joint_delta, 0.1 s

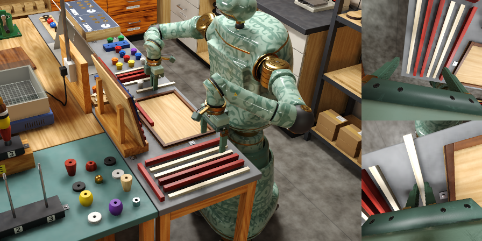R joints 61 59 -53 136 125 -132 -62, 372 -246 16, 0 0 -100, 1 100 0, 15. L joints 102 72 -71 112 151 -139 95, 439 371 157, -2 -1 -100, 1 -100 1, 110. Torso joints 247. Base. Camera 1143 1408 1101, -40 -72 -57, -88 47 3

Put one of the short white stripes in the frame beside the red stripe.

R518499503501532483517485 L497500501500497502498500 T501 B500500500
